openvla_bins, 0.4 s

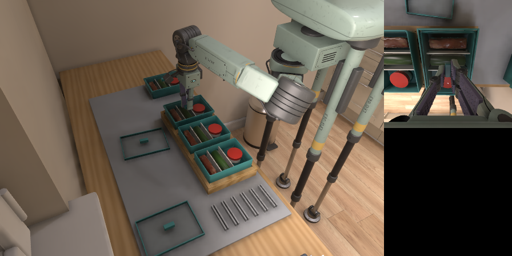R -13 -88 1012, 1 74 67, -43 -61 67, 11. Base. Camera 715, 0 -74 -67

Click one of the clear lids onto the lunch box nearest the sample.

128 128 128 128 128 128 13 128 128 128
